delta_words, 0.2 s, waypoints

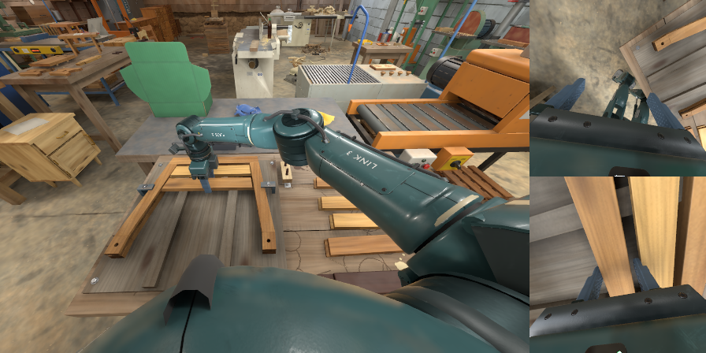R -193 460 413, 1 100 -2, -2 2 100, 54. L -405 228 18, 0 100 1, 68 0 73, 110. Base. Head -17 46. Camera 497, 0 72 69, 100 0 0

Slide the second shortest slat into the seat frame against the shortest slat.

R away 6 tipaway 1 open 9 L right 0 B500500500 E500500
